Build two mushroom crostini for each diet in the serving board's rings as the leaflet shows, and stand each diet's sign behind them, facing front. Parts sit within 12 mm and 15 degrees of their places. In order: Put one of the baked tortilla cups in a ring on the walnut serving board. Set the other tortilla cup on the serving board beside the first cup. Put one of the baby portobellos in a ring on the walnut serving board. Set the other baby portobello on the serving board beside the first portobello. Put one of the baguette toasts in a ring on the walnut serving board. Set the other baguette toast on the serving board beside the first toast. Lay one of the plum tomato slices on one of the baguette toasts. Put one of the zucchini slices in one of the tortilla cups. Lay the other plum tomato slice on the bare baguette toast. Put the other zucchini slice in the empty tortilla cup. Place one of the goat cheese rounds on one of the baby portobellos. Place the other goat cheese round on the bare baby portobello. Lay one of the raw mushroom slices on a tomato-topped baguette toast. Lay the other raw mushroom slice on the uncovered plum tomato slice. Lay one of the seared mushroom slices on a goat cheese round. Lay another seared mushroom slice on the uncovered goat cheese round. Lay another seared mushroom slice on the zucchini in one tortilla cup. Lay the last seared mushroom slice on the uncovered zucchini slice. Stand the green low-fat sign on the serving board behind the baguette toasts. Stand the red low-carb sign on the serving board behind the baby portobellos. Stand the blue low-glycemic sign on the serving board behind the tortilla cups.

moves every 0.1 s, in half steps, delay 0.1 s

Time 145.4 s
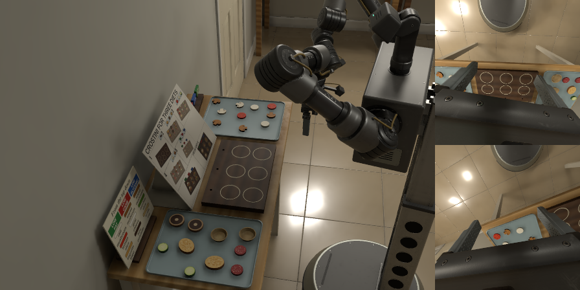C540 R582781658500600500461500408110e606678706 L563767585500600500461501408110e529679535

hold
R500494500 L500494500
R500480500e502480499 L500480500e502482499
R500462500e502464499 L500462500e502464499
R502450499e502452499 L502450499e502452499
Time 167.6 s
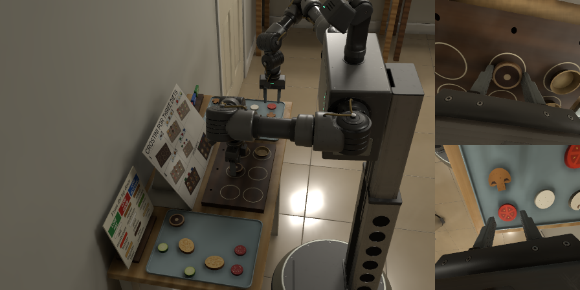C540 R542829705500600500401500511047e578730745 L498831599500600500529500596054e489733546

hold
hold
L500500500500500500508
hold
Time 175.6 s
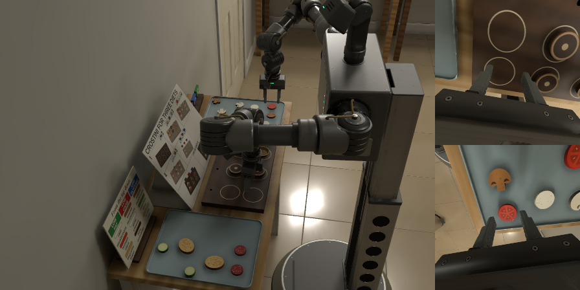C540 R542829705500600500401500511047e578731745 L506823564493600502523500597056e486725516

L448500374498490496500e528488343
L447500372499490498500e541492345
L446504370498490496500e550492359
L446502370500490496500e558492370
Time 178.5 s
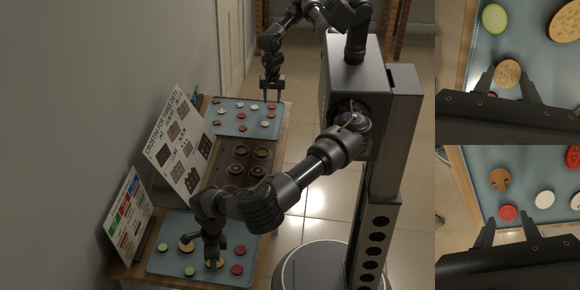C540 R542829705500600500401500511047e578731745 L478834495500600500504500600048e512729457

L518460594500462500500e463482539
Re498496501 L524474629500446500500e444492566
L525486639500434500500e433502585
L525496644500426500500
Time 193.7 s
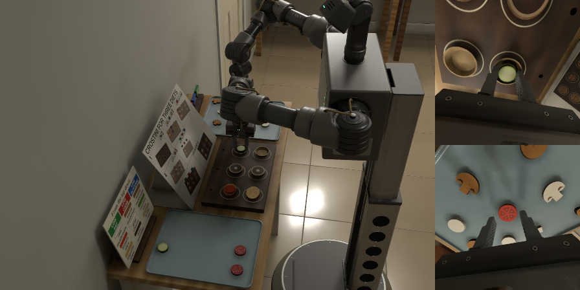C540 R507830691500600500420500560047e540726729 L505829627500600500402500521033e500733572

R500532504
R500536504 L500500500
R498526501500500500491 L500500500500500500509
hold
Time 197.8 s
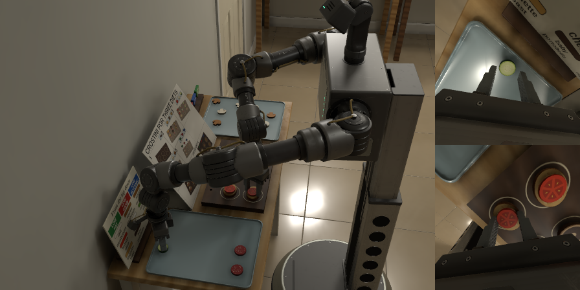C540 R513829566500600500420500560038e506734620 L434831511500600500478500598042e489733499

L500518500500516500500e500520504
R500500500501500502509 L502514499500506500490
L500506500
R500500500500500500500
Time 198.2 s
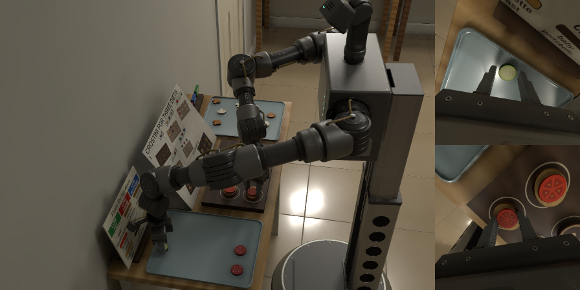C540 R513829566500600500420500560046e507734620 L434835511500600500487500599042e489736500

hold
R501496502 L501496502
R501478506 L501476502
R503460519500500500496 L506452508
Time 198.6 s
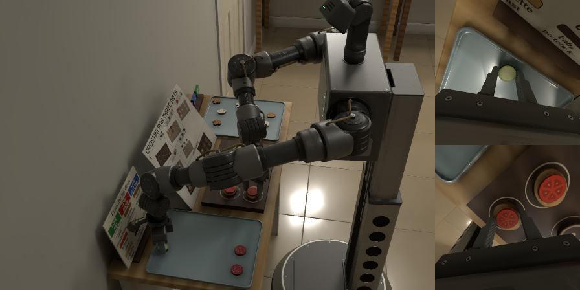C540 R513829566500600500420500560047e506733621 L434834511500600500487500599033e489735499

R505460558 L527434531
R507472604 L554434563
R507486635 L573452591499500498500
R507496644e480486629 L586480609
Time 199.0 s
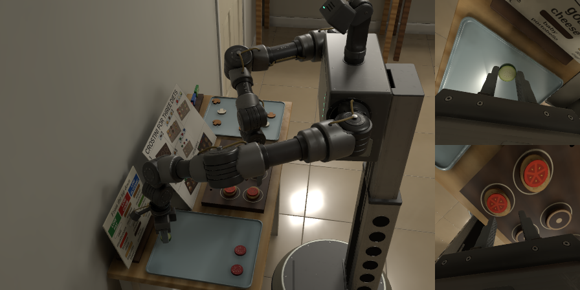C540 R514822580500600500420500560043e502729638 L441822519499600500487500599033e490725492

R509502643 L591498613
R508502641 L592502613
R509500639 L591502609
R510500640 L591502611
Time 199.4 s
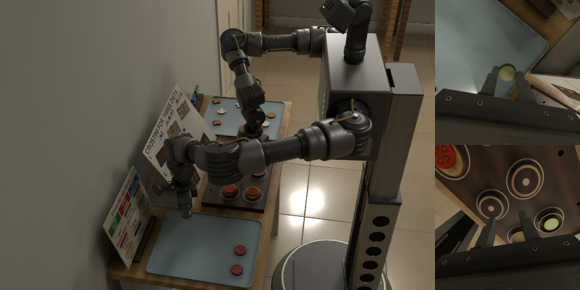C540 R516822609500600500420500560043e502727665 L459821541499600500487500599033e489726496

R510500645 L593502614e484504566
R510502645e547492642 L591502615e481502579
R509502643e559490640 L591500613
R508500641 L590498612e492500600
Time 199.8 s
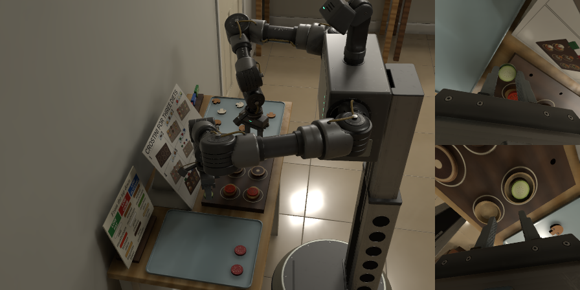C540 R518822637500600500420500560043e511725695 L477821563499600500487500599033e486727512

R509502639 L590502607e496490612
R508500641 L591500609e501490618
R510500645 L591500611
R510500645 L592500613
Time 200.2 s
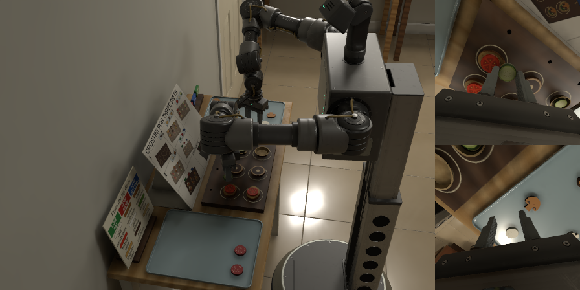C540 R520822665500600500420500559043e532725722 L495821585500600500487500599033e486726535

R508500641 L590500612e527490630
R509504634 L588502608e540488632
R508512619 L582502600
R507522599e574508537 L577506596
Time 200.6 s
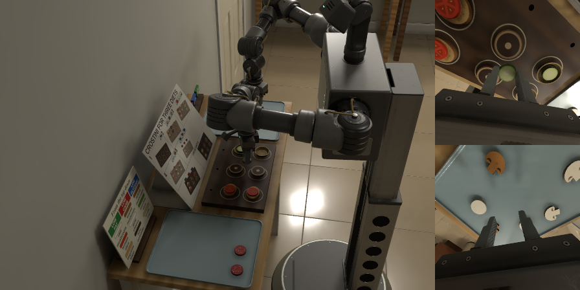C540 R522823694500600500420500560043e556726738 L514822608500600500487500599033e494726561

R504530561 L560514575
R500534527 L543528554
R498524505 L522536525e519540533
R497506499 L506530508e507536510
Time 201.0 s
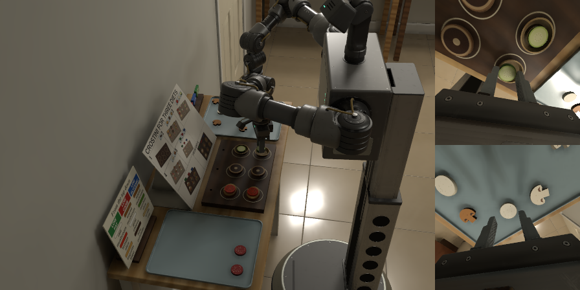C540 R523829705500600500420500560043e560728740 L525825622500600500487500599033e501731574

L502518499
L500506500
hold
R500500500
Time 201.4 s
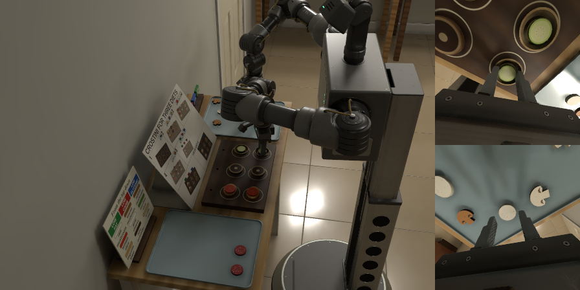C540 R522829705500600500420500560043e561728740 L526829622500600500487500599033e501734573

hold
hold
hold
R499498498 L501498497
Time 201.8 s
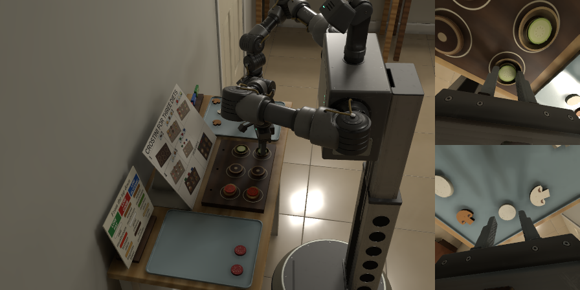C540 R522829705500600500420500560043e560728740 L525829622500600500487500599033e501734573

R499498498
hold
hold
R502518499 L499500498
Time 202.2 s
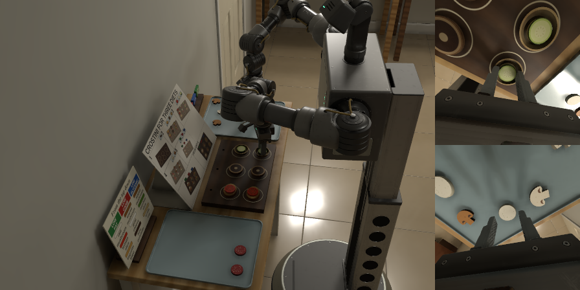C540 R522829705500600500420500560043e560727740 L526828622500600500487500599033e501734573

R502534499
R503538501
R500526500500500500492 L500500500500500500509
R500514500
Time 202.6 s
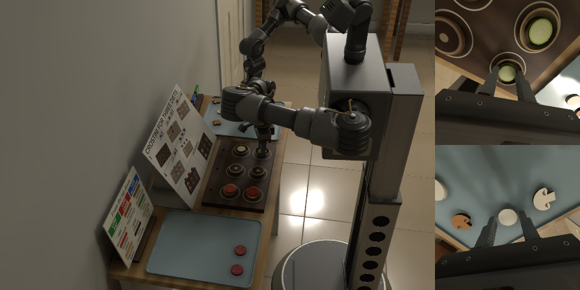C540 R523835705500600500420500560040e559731739 L525829622500600500487500599033e501734573

hold
hold
R500498500 L500496500
R499478498 L498478496
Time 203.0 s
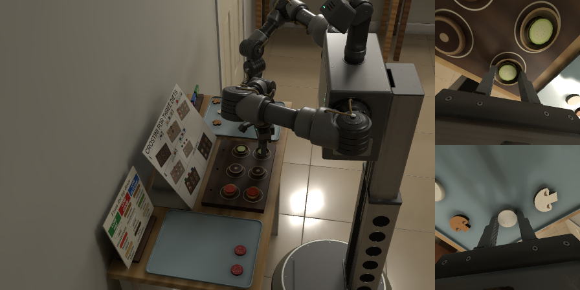C540 R522836705500600500420500560036e559731739 L526828622500600500487500599042e501734573

R497456490 L495458485
R491438460 L481454445
R485436425 L468464400
R476454389e411472453 L455476370e452450390
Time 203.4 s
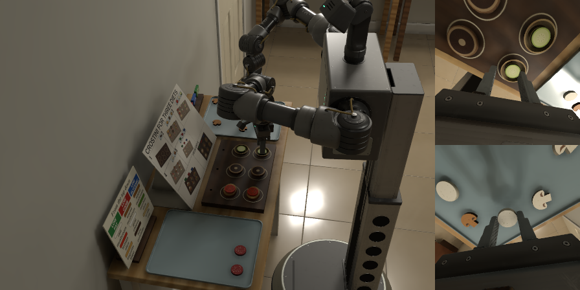C540 R521825698500600500420500560036e555726738 L522820613500600500487500599042e495728563

R469478372 L451482361e459448382
R468494364 L451484359e463456369
R471496367 L454484364
R473496366 L456484363
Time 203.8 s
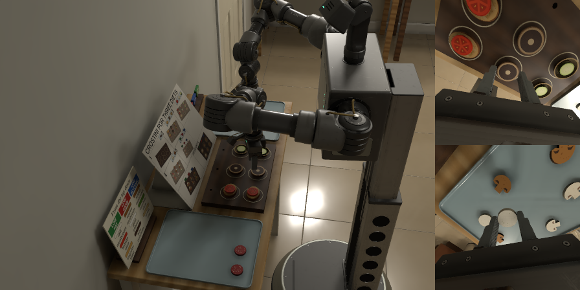C540 R514822672500600501420500560036e532724722 L512817585500600501487499599042e487719537

R473498366 L457484365
R470496365 L453482362
R471496367 L452484365
R469496368e433500375 L454484364e535480351
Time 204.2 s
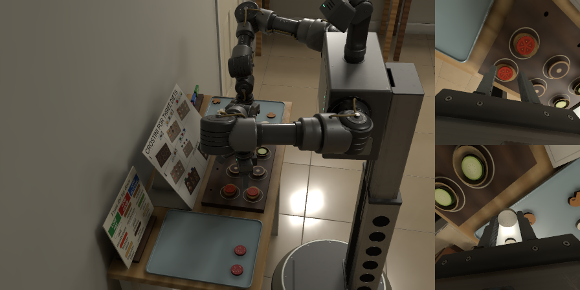C540 R509822645500600501420500560036e513725699 L502814558500600501487499599042e488716506

R469496368e444498371 L455484366e546484356
R470496369e453500371 L456484368e557496359
R473496370e465502377 L455484366
R475498378 L452484365
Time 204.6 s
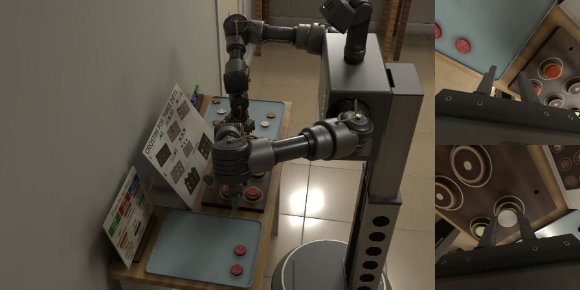C540 R502821618501600500420500560036e503725672 L493811530500600500487500599042e499714476

R477502391 L455484370
R479514414 L460486384
R486526440 L467488403
R494532470 L474490430
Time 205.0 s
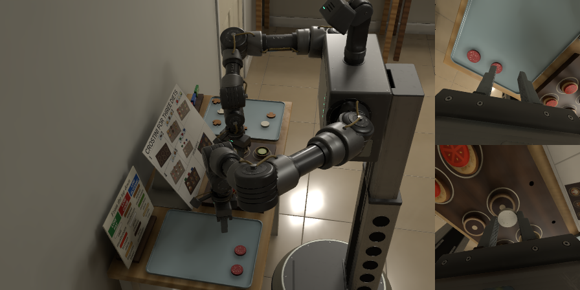C540 R498824600501600501420500560036e501728654 L485808506500600500487500599042e512714458

R497528490 L481492454e521494480
R499518503 L491496478
L498498492
hold
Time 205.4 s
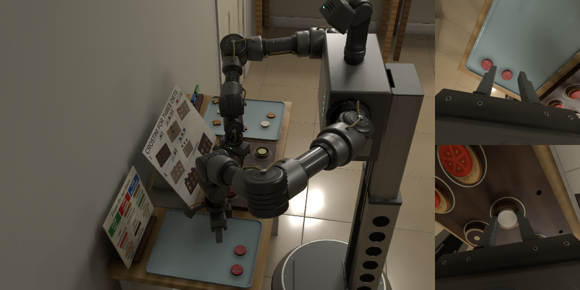C540 R498827598500600500420500560036e501731652 L482807499500600500487500599042e515713455

hold
hold
hold
L499500503
L500500504
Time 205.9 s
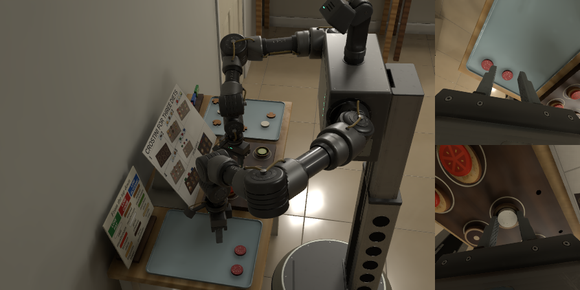C540 R498827598500600500420500560036e501731653 L482807499500600500487500599042e515713455

hold
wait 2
R500500500500500500507
hold
hold
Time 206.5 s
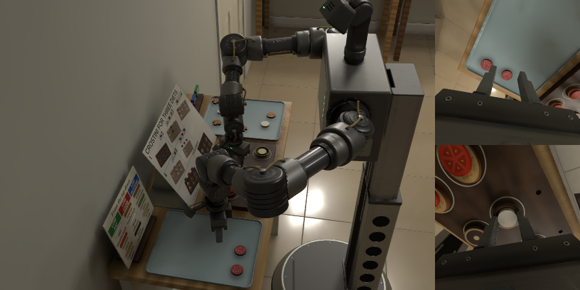C540 R498827598500600500420500560038e501731653 L482807500500600500487500599042e515713455

hold
R502488504
R504466509
R515456535
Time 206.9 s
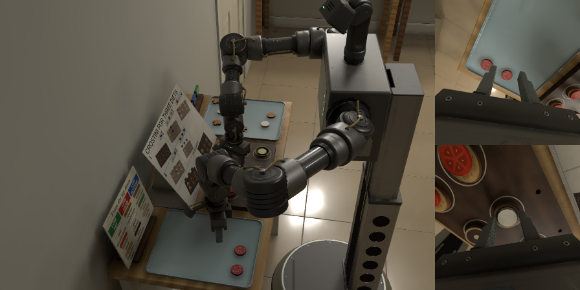C540 R498825599500600500420500560043e501729654 L482807500500600500487500599042e515713455

R534466577
R550482614 L501498502
R558496630
R560502633e530492622
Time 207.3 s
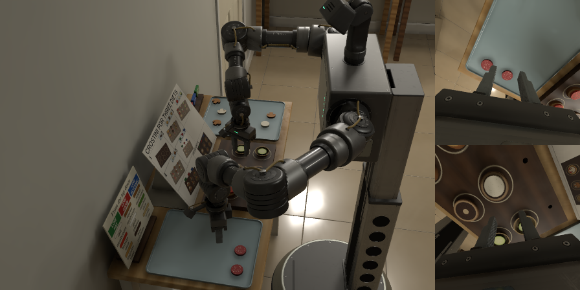C540 R507820618500600500420500560043e503726673 L482807500500600500487500599042e515713455

R560502633
R559502631
R558504630
R558504630
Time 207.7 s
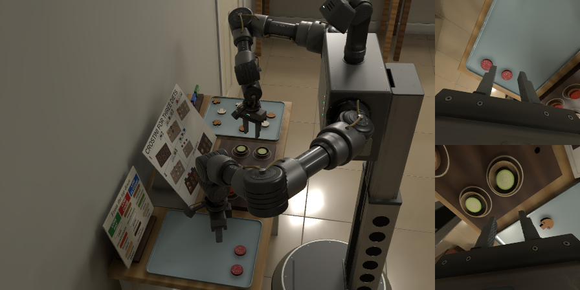C540 R519821644500600500420500560043e514726699 L482807500500600500487500599042e515713455

R560502633
R555510622e598506619
R547524602e595514596 Le500504500
R533536571
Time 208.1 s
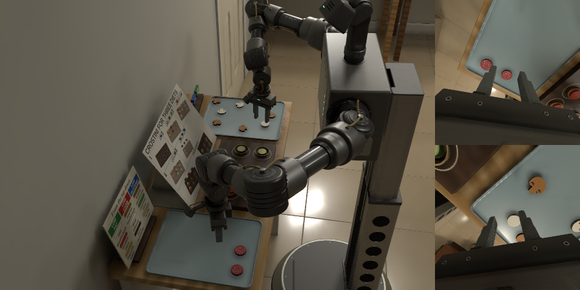C540 R530823669500600500420500560043e533727723 L482807500500600500487500599042e515714455

R517540538
R504532513
R499518503
hold
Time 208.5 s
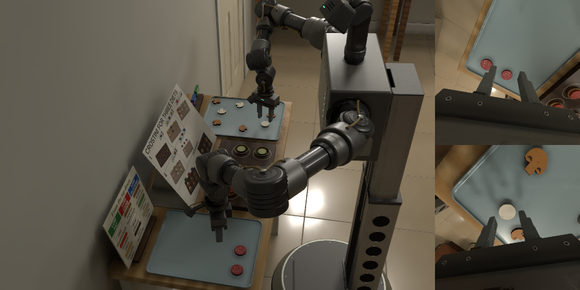C540 R532829674500600500420500560043e539732727 L482807500500600500487500599042e515714455

hold
hold
hold
hold
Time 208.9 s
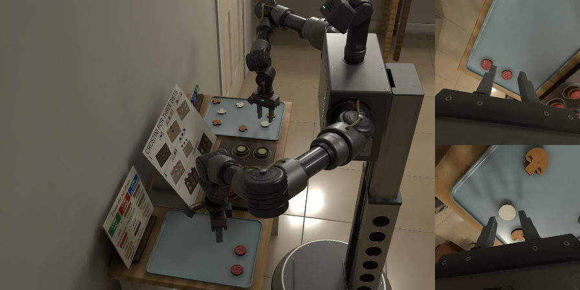C540 R532829674500600500420500560043e539732727 L482807500500600500487500599042e515714455

R500518500
R502534499
R502536499
R500524500500500500492
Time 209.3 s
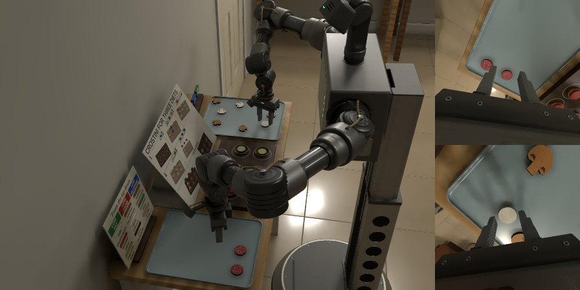C540 R532834674500600500420500560043e538736727 L482807500500600500487500599042e515714455

R500512500
hold
hold
R500498500
R499480498
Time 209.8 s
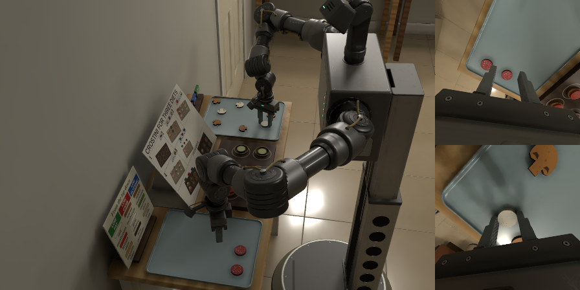C540 R532836674500600500420500560036e538737727 L482807500500600500487500599042e515714455

R498458492
R494438461
R489434425e420450435
R482454393e392464396
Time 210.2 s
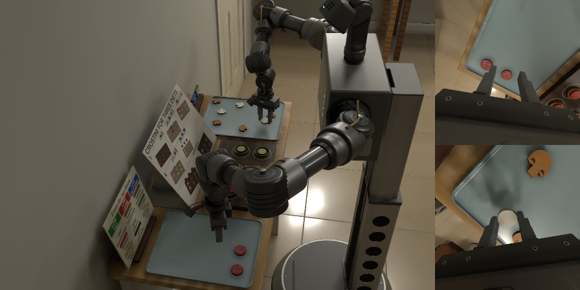C540 R531827669500600500420500560036e531730721 L482807500500600500487500599042e515714455

R477478375e386480367
R477494366
R479494365
R483496368
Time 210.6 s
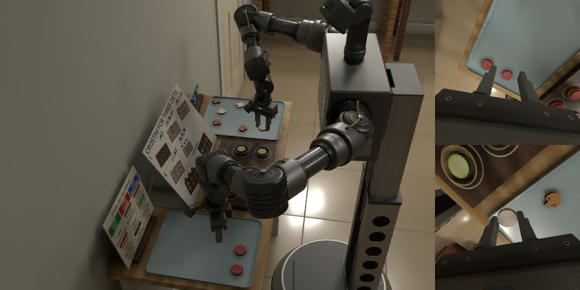C540 R527822644500600501420500560036e510728693 L482807500500600500487500599042e515714455

R482494366
R480496367e462476349
R478496368e474464354
R478498377
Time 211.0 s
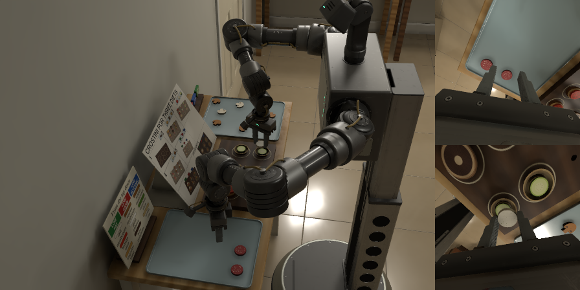C540 R523822617501600501420500560036e502724663 L482807500500600500487500599042e515714455

R483500390
R489514416
R491524442
R495530469
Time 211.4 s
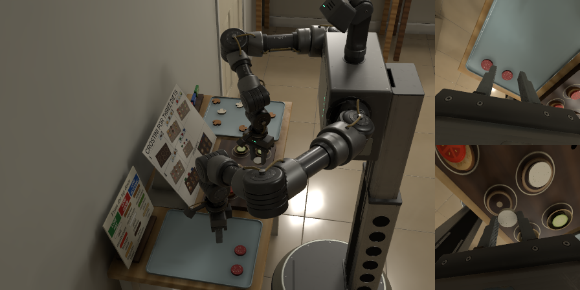C540 R519823596501600501420500560036e501726646 L482807500500600500487500599042e515713455

R497528490
R498518501
hold
hold
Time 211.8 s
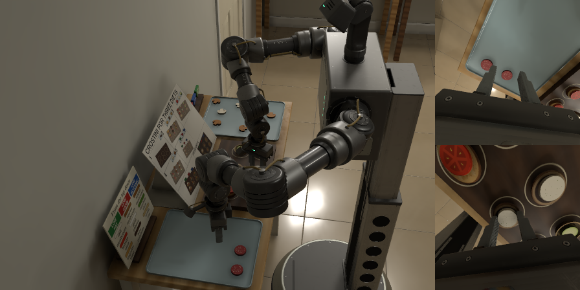C540 R519827594501600500420500560036e501730644 L482807500500600500487500599042e515713455

hold
hold
hold
R501502502
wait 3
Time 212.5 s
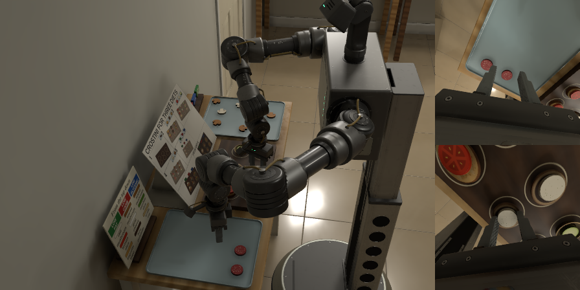C540 R519827594500600500420500560036e501730645 L482807500500600500487500599042e515713455

R501500502500500500507
hold
hold
hold
R501490502
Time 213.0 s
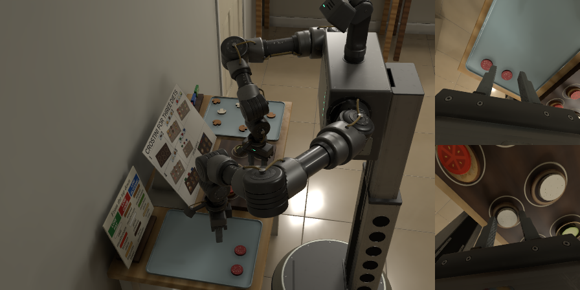C540 R519828594500600500420500560043e501730645 L482807500500600500487500599042e515713455

R501468506
R496458533
R491464576500498500500
R487480612500496500500
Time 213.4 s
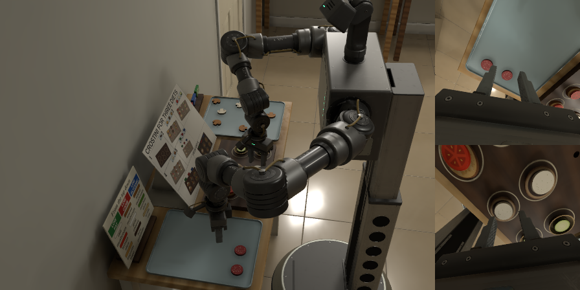C540 R518821601500600500419500559043e501724652 L482807499500600500487500599042e515713455

R483492632500494500500
R483500636500494500500
R484502638500494500500e534486639
R487500634500494500500e546486636
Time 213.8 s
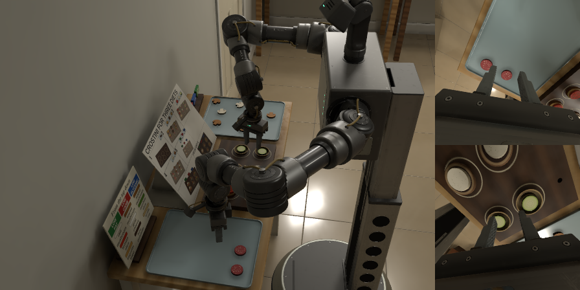C540 R515820628500600500417500556043e505722680 L482807500500600500487500599042e515713455

R485500635500494500500
R487502634502494499500
R484502638502494499500
R484502638500492500500
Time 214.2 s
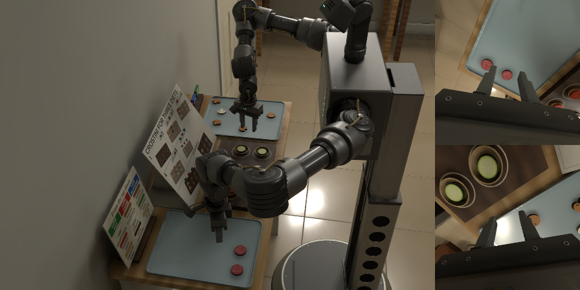C540 R512820655500600500415500552043e519721707 L482807500500600500487500599042e515713455

R485502635500492500500e591494604
R485502635501494502500e591492591
R484500633501494502500
R484500633500494500500e589512570
